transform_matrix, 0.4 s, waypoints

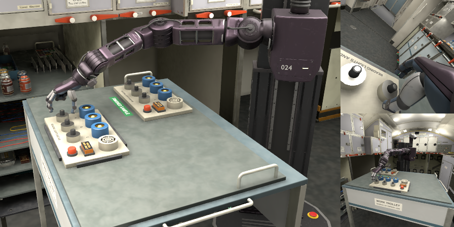R 319 -772 868, 4 -16 -99, 30 -94 16, 58, tips 12 4 104, 20 74 105, 5 75 105, -9 34 54, -18 33 48. Base. Camera 1551 -211 1438, -90 -14 -41, -16 99 0
matrix: 0.953 0.301 0.043 0.319 0.304 -0.940 -0.156 -0.772 -0.007 0.162 -0.987 0.868; gripper: 0.058; thumb: 0.012 0.004 0.104; index: 0.020 0.074 0.105; middle: 0.005 0.075 0.105; ring: -0.009 0.034 0.054; little: -0.018 0.033 0.048
base: 0.000 0.000 0.000

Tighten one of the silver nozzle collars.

matrix: 0.808 0.583 0.086 0.319 0.589 -0.798 -0.125 -0.771 -0.004 0.152 -0.988 0.867; thumb: 0.012 0.005 0.104; ring: -0.009 0.034 0.055; little: -0.018 0.033 0.049
base: 0.000 0.000 -0.001
